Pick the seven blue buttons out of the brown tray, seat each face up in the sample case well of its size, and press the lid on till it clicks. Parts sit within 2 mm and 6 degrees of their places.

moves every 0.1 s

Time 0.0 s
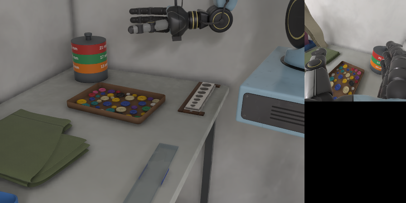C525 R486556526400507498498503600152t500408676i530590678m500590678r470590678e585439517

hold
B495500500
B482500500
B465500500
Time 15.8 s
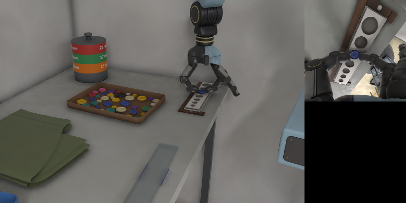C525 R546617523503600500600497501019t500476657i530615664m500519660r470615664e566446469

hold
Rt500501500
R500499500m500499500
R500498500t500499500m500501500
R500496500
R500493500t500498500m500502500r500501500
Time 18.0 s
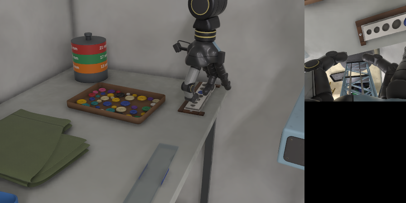C525 R537602478500600500561500579035t500469657i530624657m500528660r470616665e583432442

R488498481500480500500
R487498483499480500500
R487498485499480500500r500505496
R486498487500480500500r500505496
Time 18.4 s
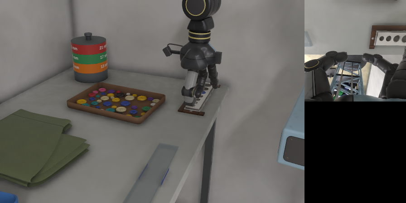C525 R532601471500600500537500593035t500469657i530624657m500528660r470619662e583431441

R485499489500480500500r500505496
R484499492500480500500r500504496
R484499494500480501500
R484499496500480501500r500503497
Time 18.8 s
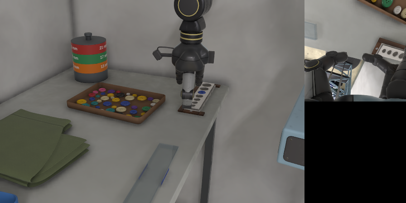C525 R526601467500600501509499600035t500469657i530624657m500528660r470622660e581432441

R483500498501480502500e497502508
R483500500502480503500
R483500502502480504500r500504496
R482500503503481504500
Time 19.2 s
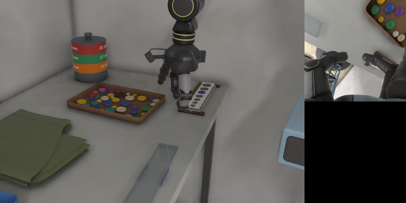C525 R519601467496600502481497598035t500469657i530624657m500528660r470622659e580433443

R481501506503481504500
R481501508504481505500r500504496
R482501510504481505500
R481501512505481505500
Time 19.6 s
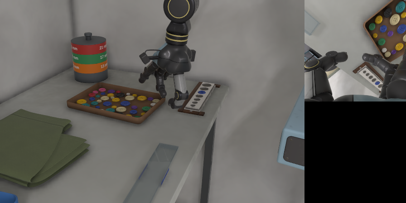C525 R511601470489599505455491589035t500469657i530624657m500528660r470622660e578434446

R479501513505481504500
R478502516506481503500
R478502518506481503500
R477502521505481501500
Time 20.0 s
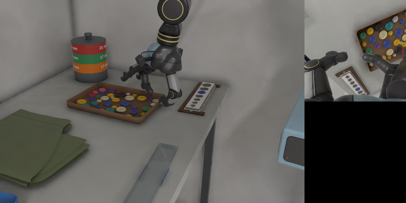C525 R502602476483598508434482573035t500469657i530624657m500528660r470622660e574436450

R476502523505481500500
R475504526504481497500
R474505526502481495500
R474505528500482493500
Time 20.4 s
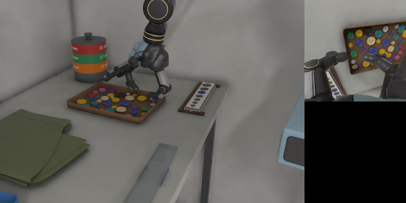C525 R492603486484598508416482551035t500469657i530624657m500528660r470622660e569441460

R475505529499482492500
R475506529498483491500e484525540
R476508529497484491500
R480512526498487494500
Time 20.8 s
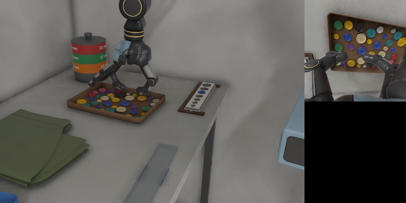C525 R483605496493600503406492532035t500469657i530625657m500528660r470622660e562451475

R485513519499490497500
R492508509
R498503504500498500500
hold
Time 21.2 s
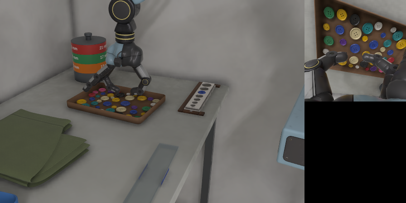C525 R478609502497600500402497520035t500469657i530625657m500528660r470622660e558456481

hold
hold
R498512499500503500500
R497524499500506500500
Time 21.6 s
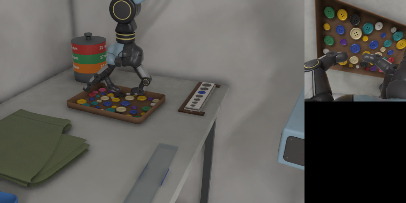C525 R478610502497600500402497522035t500469657i530625657m500528660r470622660e558457482

R497527499
R498518500
R500509500501500501500
R500506500
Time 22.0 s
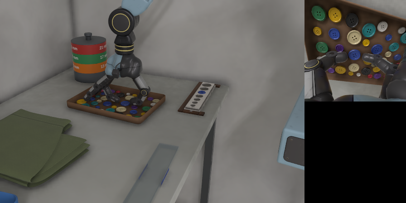C525 R477619502497600500403497526035t500469657i530625657m500528660r470622660e553461483

hold
hold
Rt500500501
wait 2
R500501501t500503500m500497500r500503497
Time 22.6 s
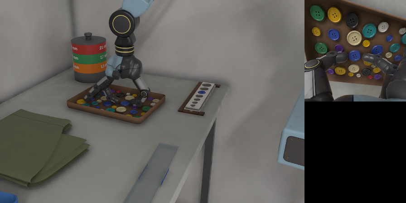C525 R477619502497600501403497525035t500470658i530625657m500528660r470622660e552461483

Rt500505500m500495500
Rm500495500
Rm500495500
Rt500503500m500495500
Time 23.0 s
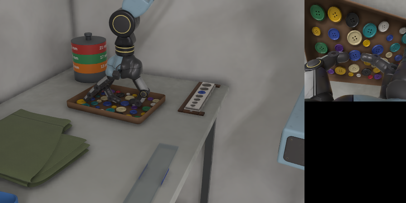C525 R478619502497600501403497525027t500473658i530625657m500523660r470621660e552461483

Rt500499500i500499501m500498499r500503497
Ri500496504r500501499
Ri500494505r500500499
Ri500494505r500500499e494498490
Re490496483
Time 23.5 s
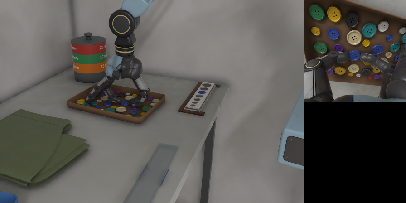C525 R477619502497600501403496525026t500472657i530619662m500522660r470618663e552461482

Rt500501500i500497502m500498500r500502499e489496480
R501500500e489497481
Re489498481
Ri500499501e489498481
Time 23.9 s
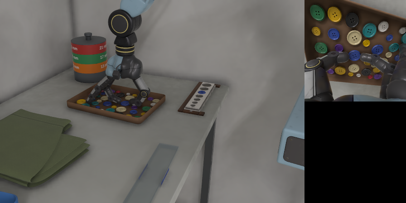C525 R478620502497600501403496525026t500473657i530616664m500522660r470619662e548459474

R499500500m500498499r500499500e489499481
Rr500499501e489499481
R499500499500500500500r500497502e489499481
Rr500497502e489499481
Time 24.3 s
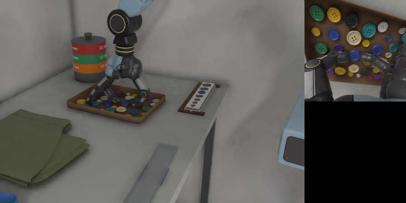C525 R478620502497600501403497526026t500473657i530616664m500522660r470618662e544459467

R500499500r500499501e489500481
Rm500497499r500498501e489501481
Re489501481
R500500499r500499500e489502481
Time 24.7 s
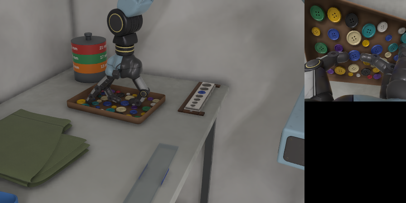C525 R478619502497600501403496525026t500472658i530615664m500522660r470615664e539459459

R500500499500500500500e489503481
Re489503481
Re489504481
Re488504480
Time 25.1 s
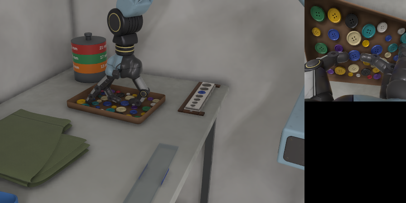C525 R478619502497600501403496526026t500472658i530615664m500522660r470616664e535460452

Re488505480
R499500499500500500500e488505480
Re488507479
Re488507479
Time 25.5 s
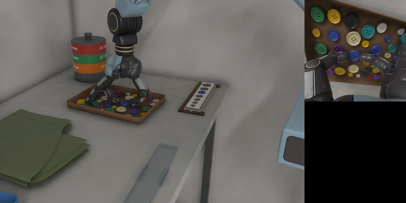C525 R477620502497600501403497526026t500472658i530615664m500522660r470616664e531462444

Re488508478
Re488509478
R500500499e487510478
R500498499e490508480
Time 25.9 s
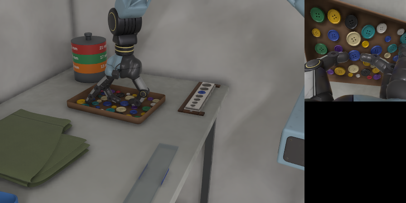C525 R478620502497600501403497526026t500472658i530615664m500522660r470616664e526465435

R500494500e495503487
R500490501e502498493
R500484501e506493495
R502480500e510490495
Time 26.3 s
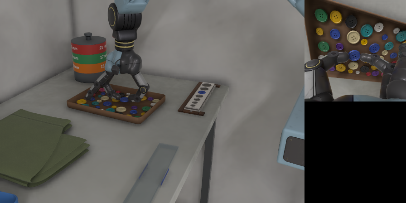C525 R477616502497600501403497526026t500472658i530615665m500522660r470616664e526465431

R506473500e518482499
R515473501501500503500e529473506
R527479502503501509500e542463512
R536488503505502514500e550462518
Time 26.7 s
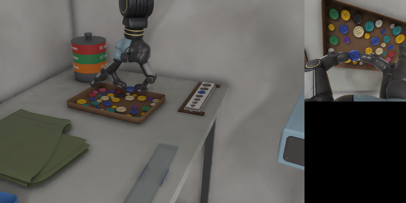C525 R483606503491600503404491526026t500472658i530615664m500522660r470616664e537455433

R535494502505502515500e549467520
R530497502505501513500e543474521
R526498502505501511500e538480521
R523498503504501508500e530485518
